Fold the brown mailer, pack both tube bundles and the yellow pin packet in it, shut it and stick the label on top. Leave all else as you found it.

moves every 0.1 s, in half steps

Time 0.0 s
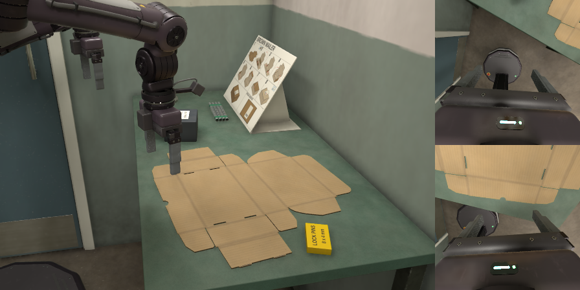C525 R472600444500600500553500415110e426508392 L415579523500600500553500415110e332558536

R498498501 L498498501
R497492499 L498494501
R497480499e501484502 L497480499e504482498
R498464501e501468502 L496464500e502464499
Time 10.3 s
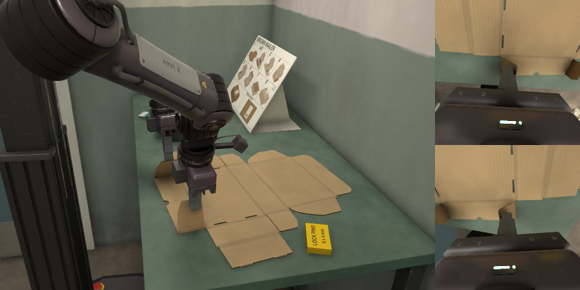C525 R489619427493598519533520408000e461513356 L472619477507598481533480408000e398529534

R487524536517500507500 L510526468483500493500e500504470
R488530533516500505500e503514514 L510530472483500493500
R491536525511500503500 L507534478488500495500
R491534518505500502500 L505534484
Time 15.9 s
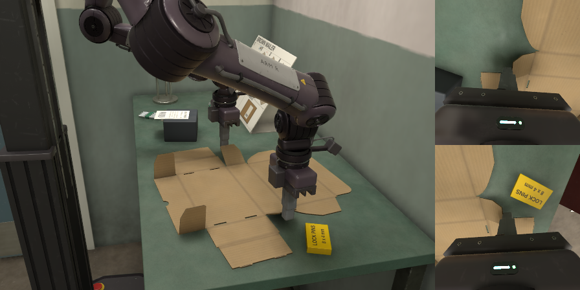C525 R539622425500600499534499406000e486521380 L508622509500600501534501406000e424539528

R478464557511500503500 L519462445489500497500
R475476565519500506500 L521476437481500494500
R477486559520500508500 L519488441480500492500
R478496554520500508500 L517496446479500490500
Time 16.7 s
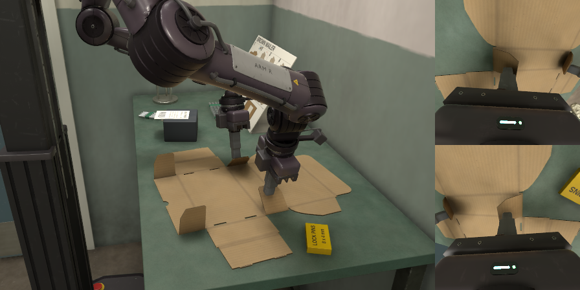C525 R531622446491596525532527409000e485524385 L516622488509596475532473409000e426538512

R490534523511500503500 L507534478488500495500
R491534518 L505532484
R494520510 L501520493
R496502502 L500504500
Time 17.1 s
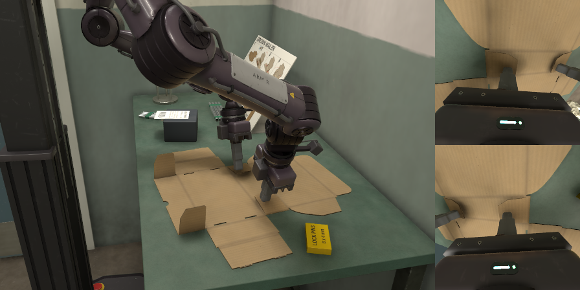C525 R530628449490595528532530410000e485526389 L517628485510595471532470410000e429539511

R498478496 L497478506
R502456490496500497500 L495456512505500502500
R505442479488500495500 L490444521512500505500
R509440470481500494500 L487440532517500507500
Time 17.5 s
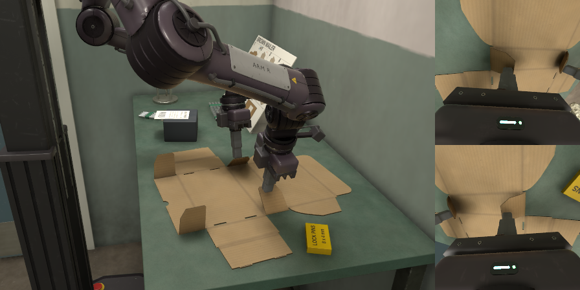C525 R531618446492597523533524409000e484524384 L516618488508597477533476409000e426538512

R515448456478500493500 L481448546522500507500
R517460442478500493500 L473462557522500507500
R499480428484500495500 L452482559514500506500
R481498420489500497500 L431498554509500504500
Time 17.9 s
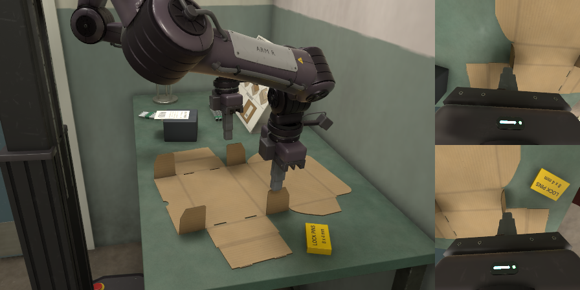C525 R533612432496599509533510406000e484521377 L508612500504599490534490406000e420538520

R468506413492500497500 L419506549508500503500
R470506412494500497500 L419506549508500503500
R471506414494500497500e472470447 L423508551508500503500
R472508415492500497500 L426510552508500503500
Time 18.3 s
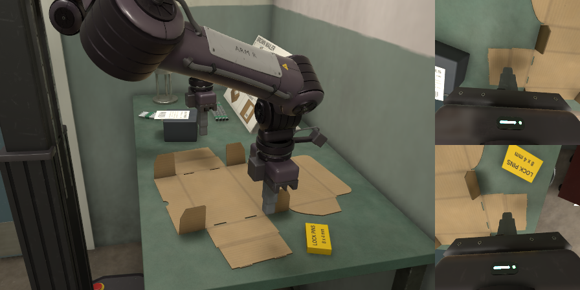C525 R526613413499600504534504406000e477516365 L491613511502600496534496406000e406534527

R477516417492500497500 L428518553506500503500
R482528422494500497500 L435530552506500503500
R493548434 L452550547
R504562451 L470562542
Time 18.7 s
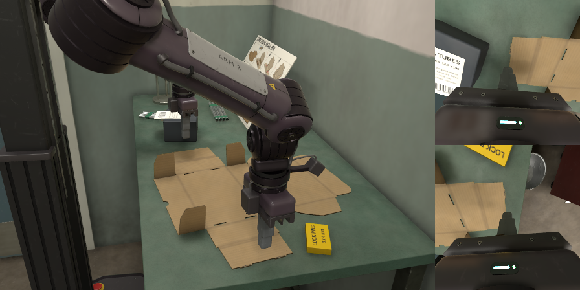C525 R524622396500600500534500406000e471512358 L478622522500600500534500406000e397529531

R506542477498500501500 L486542525
L497514511
R499498503
hold
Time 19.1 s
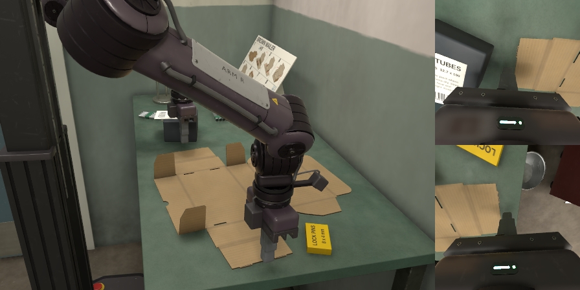C525 R525625395500600500534500406000e472514360 L478625524500600500534500406000e398529531

hold
R498498501
hold
R498498501
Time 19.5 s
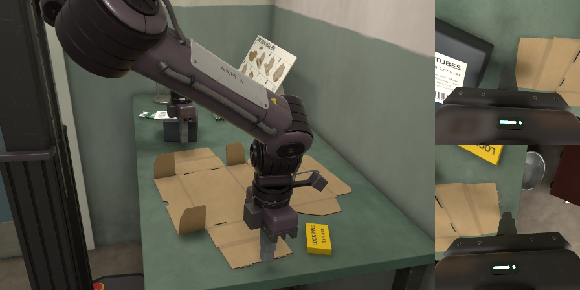C525 R524625395500600500534500406000e472514360 L478625524500600500534500406000e398529531

R496496502
hold
hold
hold
R498518501 L497518499
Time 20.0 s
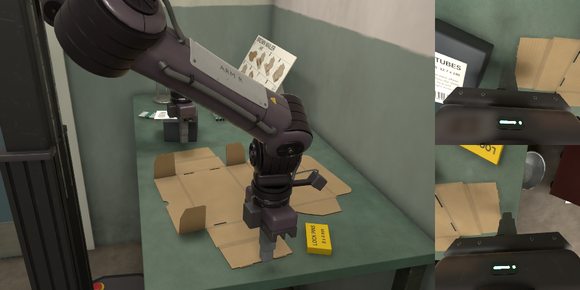C525 R524625395500600500534500406000e472513360 L478625524500600500534500406000e398529531

R498534501502500499500 L496534497
R497530506 L500530496
R496516509 L501516493
R493506513 L502506487
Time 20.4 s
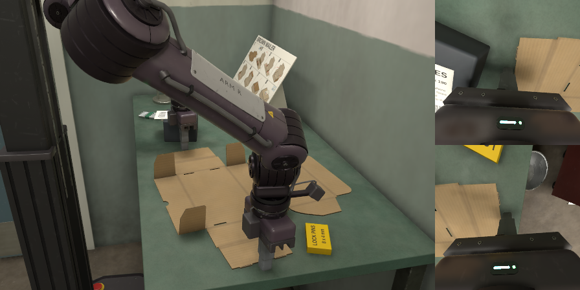C525 R524631395500600500534500406000e472516363 L478631523500600500534500406000e400530532

R491502514 L503502485500500500500
R491500514 L502500486
R494494510 L502494490
R496478509 L501478493
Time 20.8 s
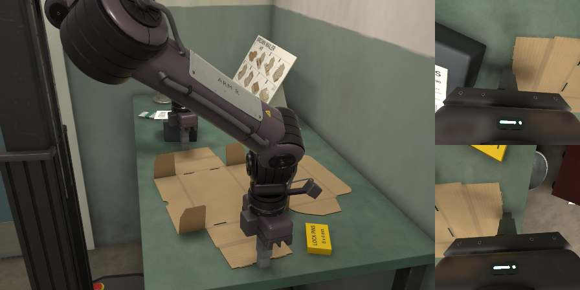C525 R523631397500600500534500406000e472516363 L478631521499600501534501406000e401531532

R493460513 L501462488
R490454521 L503456480
R487456527 L507456474
R484462535 L510462468
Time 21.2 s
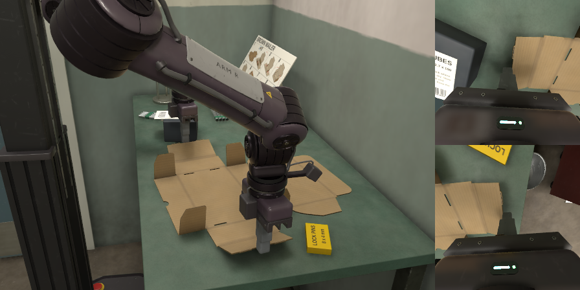C525 R523623398501600499533499406000e471513359 L479623519499600501534502406000e399529533

R485476532 L509474470
R501508493 L496506509
R515542454 L480540549
R513556460 L482556543
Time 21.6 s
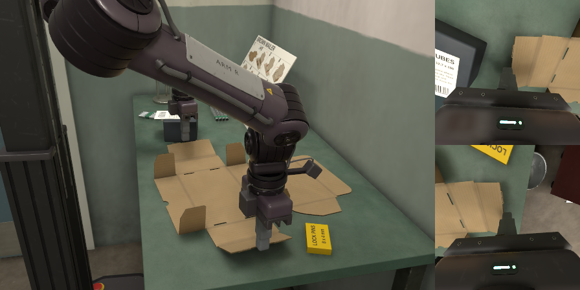C525 R523623397500600500534500406000e471514359 L478623521500600501534501406000e398529532

R503550485 L493554517
R494530510 L502532495
R490502521 L504502482
R490460523e501486484 L507462478
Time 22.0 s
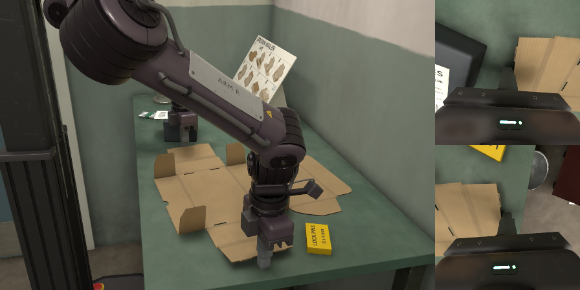C525 R523631396500600501534501406000e471516363 L478630521500600500534500406000e400531531

R489428526 L506430477
R485418540 L511418460
R479420551 L516422449
R474430563 L522432439
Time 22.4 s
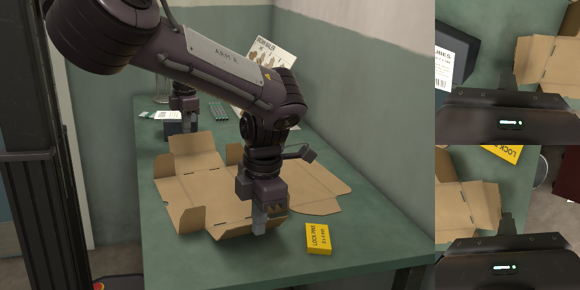C525 R521616403500600500534500406000e471512358 L480616514500600500534501406000e398529533

R474444572 L526444433
R472458580 L527458425
R469470584 L528472420
R466486587 L528488415
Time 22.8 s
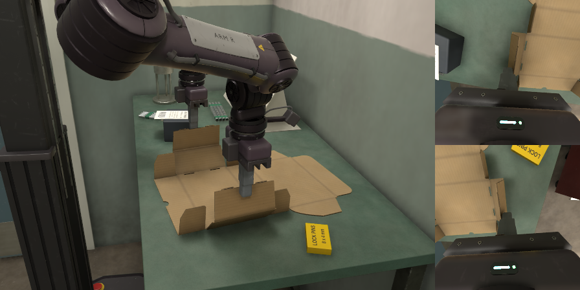C525 R515604421500600500534500406000e472515362 L487605497500600501534501406000e408533537

R467500585 L528500420
R478504554 L517502451
R493502513 L503500489
R511498465 L484498535
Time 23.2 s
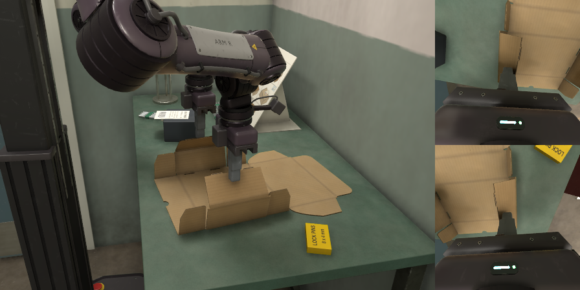C525 R511604432500600500534500406000e474520368 L491604486500600500534501406000e416536535

R524498429 L472500571
R527510414 L465512588
R527524414 L465524588
R528536420 L468536582
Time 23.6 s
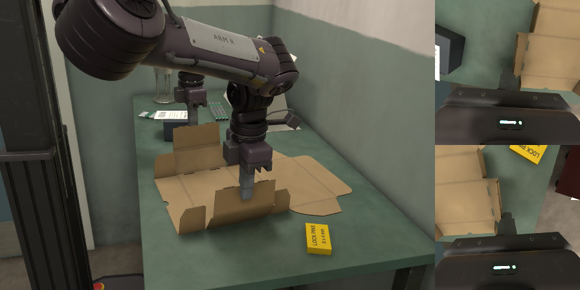C525 R516606417500600500534500406000e471514359 L486606500500600500534500406000e403532535

R528536427 L473538577
R521504440e501474479 L477504564
R508468455501500497500 L484464542
R470470473504500487500 L502444490
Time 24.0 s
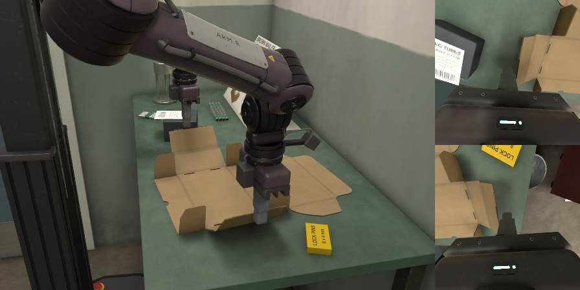C525 R521608401501600501534501406000e470508354 L481607516500600500534500406000e394527530

R428492488508500476500 L517444446
R410502495510500472500 L515462454
R411502501511500469540 L502486483
R422502515511500469540
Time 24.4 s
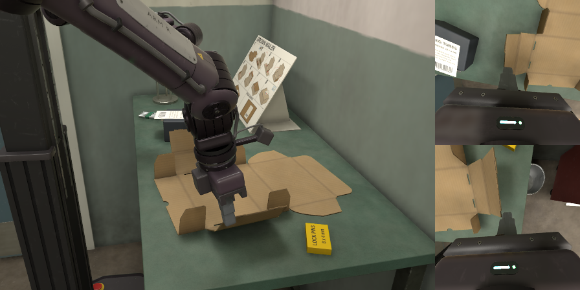C525 R507607399517598507534500406000e457493342 L483599508500600501534500406000e398529535

R437506530511500469540
R458508549510502468540
R471510562512502467540
R475512569512500467540
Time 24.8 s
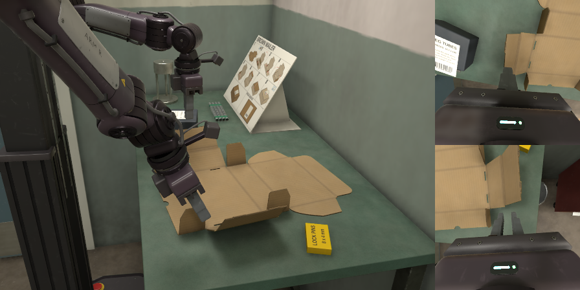C525 R494609409542589516534501406023e449495343 L483600508500600500534500406000e398529535

R477516568511500469529
R480532558508502476500e467572544
R486546543504502482500 L499500503
R492534524
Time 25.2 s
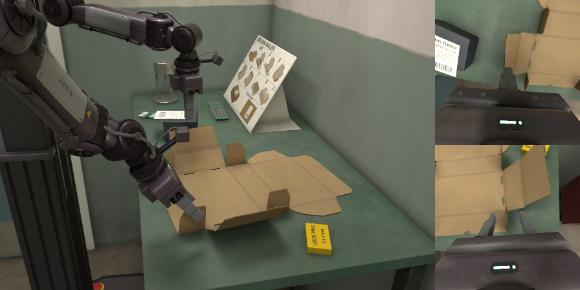C525 R490616421558579520533500406052e442510352 L483600508500600500534500406000e398529535

hold
R500500500
hold
hold
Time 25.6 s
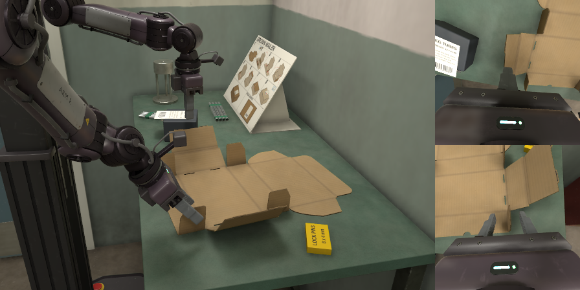C525 R490618422558579520533500406052e441512353 L483600508500600500534500406000e398529534

hold
R500500500
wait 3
R497498504502498499464
R497498506502498499460
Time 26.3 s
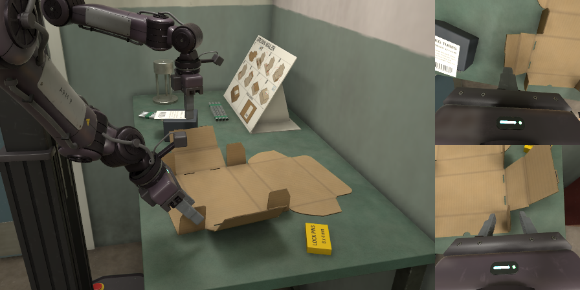C525 R490618422558579521534500406052e441512353 L483600508500600500534500406000e398529534

R497498504500500500460
R499498503500500500460
R498500501500500500460
R498500501500500500465
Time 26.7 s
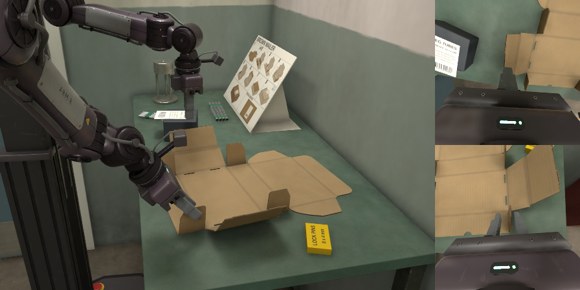C525 R490618422558579521534501406021e441512353 L483600508500600500534500406000e398529534

hold
hold
hold
R499498503499500503500 L498500501500502500540
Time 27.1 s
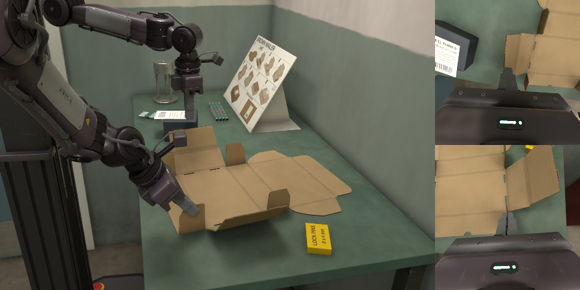C525 R490618422558579521534501406002e441512353 L483600508500600500534500406000e398529534

R505496504494500514500 L500502496504516498540
R513494507488500529500 L503502489507530496540
R515494508487498536500 L507504487509536495540
R518494509488498538500 L506504486507538496540
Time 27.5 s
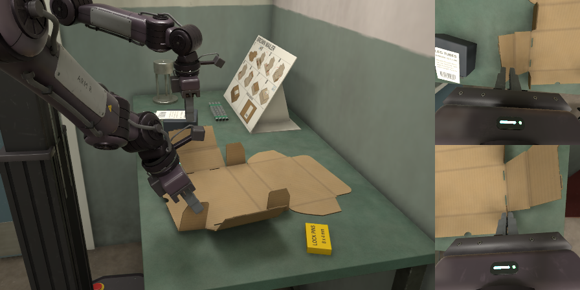C525 R493617423543589516534500406002e445510351 L484600505503600505516504401015e403530543

R515496508486500539500 L504504487507536496540
R515498508486500539500 L503502485507536496531
R514500506486500539500 L503502485507536496500
R514502506485500537500 L503502485507536496500
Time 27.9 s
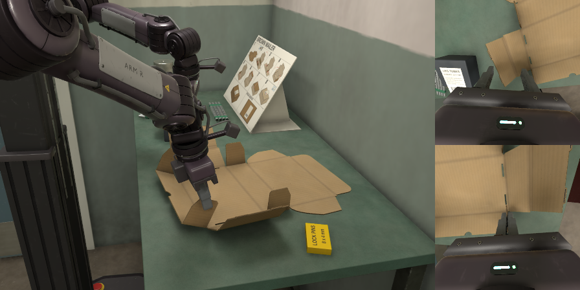C525 R497616425517598507534501406002e451515355 L485601502507599509488510401060e412530552

R514504506485500537500 L506504486507536496500
R514504506486500539500e543568591 L506504486509536495500
R513506507486502539500e560558597 L505502484509536495500
R514508509485502537500e572542596 L505502484507536496500
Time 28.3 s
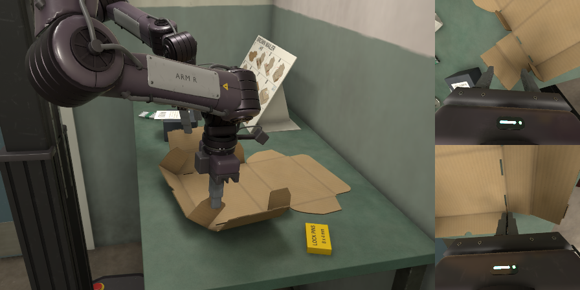C525 R501617426490599497534500406002e459528373 L487602499514598513462518409060e423529560

R508510507491500525500 L505502484507536496500
R505512506 L503502485507536496500
R505518506 L502502483507536496500
R514524509 L503502480509538495500
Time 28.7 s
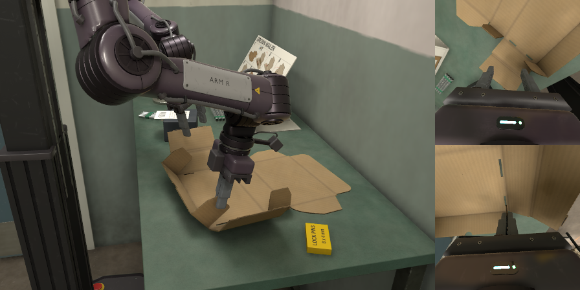C525 R503618427477597492535500406001e468531383 L488602495520597514439524424060e434528564

R524534512 L508504480510538497500
R530542514 L512504480508536498500
R522544511 L510502481507536496500
R513542507 L506502481507536496500
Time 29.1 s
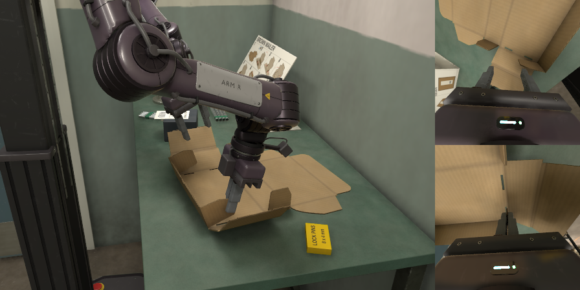C525 R509622429477597492535500406003e472531387 L490603491527595514421530446060e445526565

R505532504 L503502480507536496500
L502504478507536496500e552488496
L502524487505522497500e546492489
R490514498 L500548496e533498485
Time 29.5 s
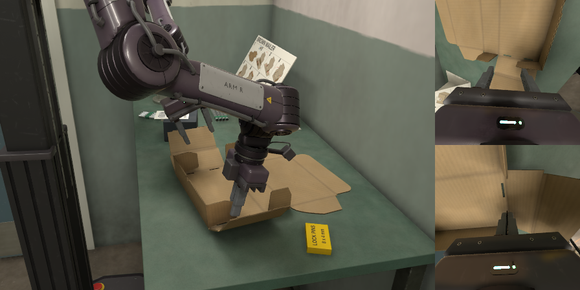C525 R511625430478597492535500406002e473531388 L491606488533594512412535468060e456524564

L497548499
R490514498501502497522 L498530501500500500500
L498514501
hold
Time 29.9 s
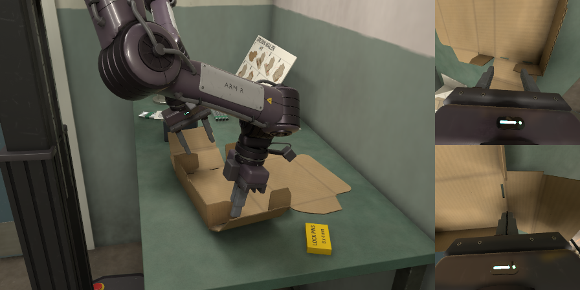C525 R511625430478597492534500406002e473531388 L491612488532594512412534468059e459524562

L496512500
hold
hold
R499496503501500497516
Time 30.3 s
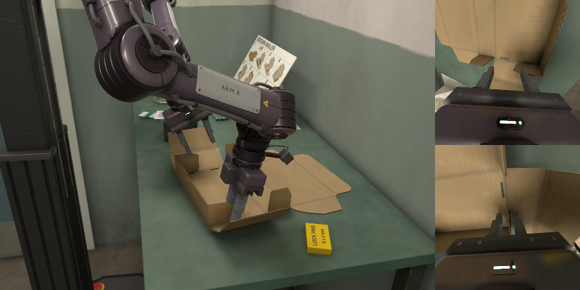C525 R509627429478597492534500406024e472531387 L492613488532594512412535468059e459524562

R510474506502500499500
R525450509
R549458517
R569480525
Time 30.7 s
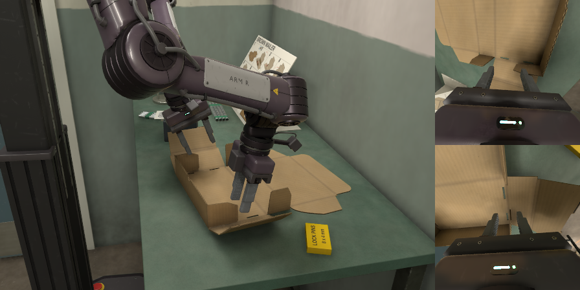C525 R515619431479598493534501406040e476530389 L492612488533594512412535468059e459524562

R577492527
R580496528
R577496527
R574496525
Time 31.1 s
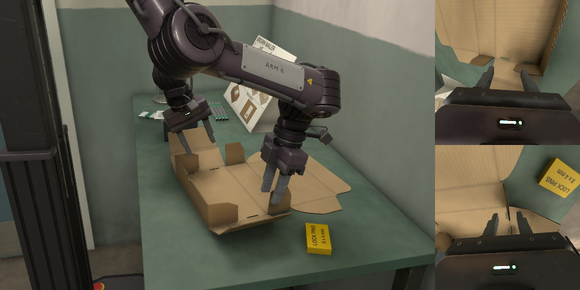C525 R533618438478597493534501406040e490526401 L492613488533594512412535468059e459524562

R547496516
hold
R497498499
hold
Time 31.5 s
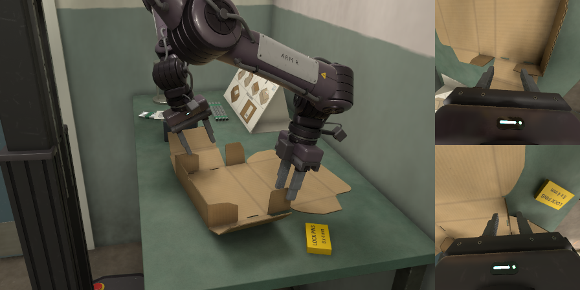C525 R540618440479597493534501406040e495522406 L492613488533594512412535468059e459524562

hold
hold
hold
R496498497
hold
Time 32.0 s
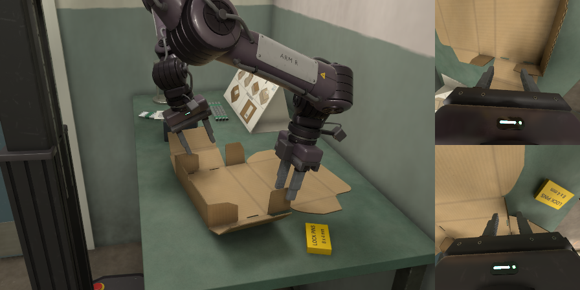C525 R539618440479598493534500406040e495523406 L492612488533594512412535468059e459524562

hold
hold
R496500502500500500476
R496500505500500500460
hold
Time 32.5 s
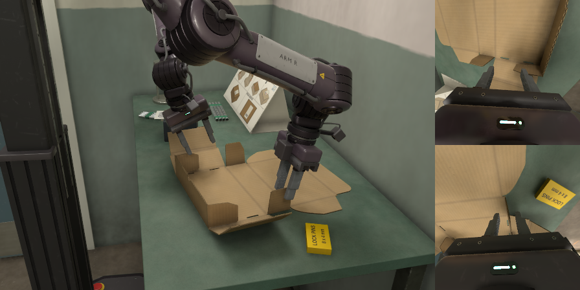C525 R539618440479597493534500406027e495523406 L492612488533594512412535468059e459524562

hold
hold
hold
hold
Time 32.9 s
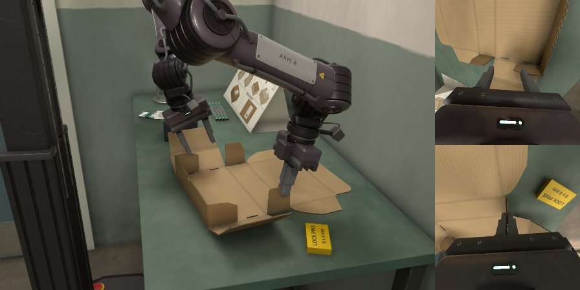C525 R539618440479597493534501406001e494523406 L492612488533594512412535468059e459524562

R501498497498502496500
R495496496503502485500
R491490491509502473500
R486490489511502465500
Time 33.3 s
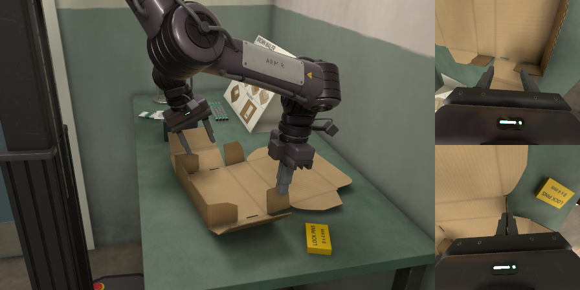C525 R537617440491600497535500406001e488526398 L492613488533594512412535468059e459524562

R486490489513502464500
R484490490513502464500
R485490492512502462500
R483492493514500461500
